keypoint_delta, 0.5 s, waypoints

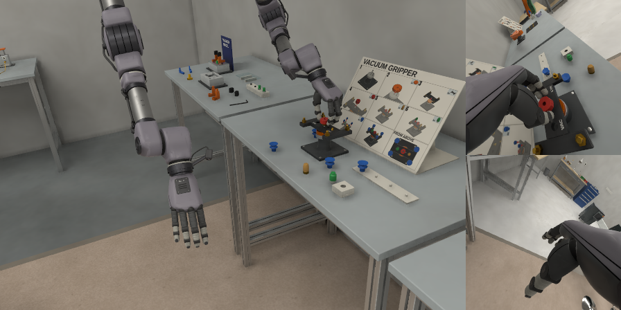R -141 597 782, 0 100 0, 23 0 -97, 96, tips 15 -12 123, 26 105 124, 5 106 125, -16 106 122, -40 102 103. L 272 518 1224, -1 100 0, -54 -1 84, 37, tips 15 -21 124, 23 -72 126, 5 -73 126, -11 -40 66, -27 -37 60. Base. Camera 640, -4 46 89, 100 8 0

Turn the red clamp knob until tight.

R501500499 L501500498471500448533500552t500500500i500499500m500500500r500500499l500500500 B501500500
